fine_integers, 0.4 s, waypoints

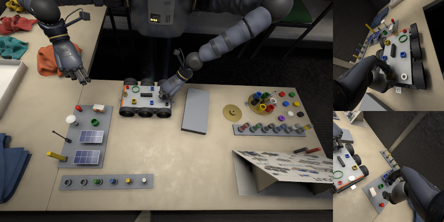R 481 -291 243, 0 1 -100, 91 42 0, 25, tips 15 27 124, 24 67 125, 6 67 125, -10 40 66, -21 39 59. L 447 42 77, 0 0 -100, -51 86 0, 22, tips 15 -28 124, 23 -64 125, 6 -65 125, -10 -43 56, -22 -42 51. Base. Camera 883 -7 744, -46 6 -89, 1 100 6
48116,-29116,24338,-16854,-26431,-38,2528,1475,2698,12386,2371,6731,12504,626,6720,12511,-965,3984,6599,-2142,3883,5940,44723,4158,7743,-8264,30293,-45,2215,1549,-2756,12411,2341,-6445,12502,650,-6497,12499,-1024,-4344,5582,-2189,-4209,5103,0,0,0

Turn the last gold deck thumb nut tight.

48126,-29090,24310,-16855,-26432,-24,2496,1488,2726,12391,2368,6691,12501,624,6726,12508,-971,3986,6610,-2095,3916,5948,44694,4170,7708,-17631,26053,-17,2974,1549,-2356,12411,2341,-6845,12502,650,-6897,12499,-1037,-4375,5558,-2147,-4208,5104,0,-1,0
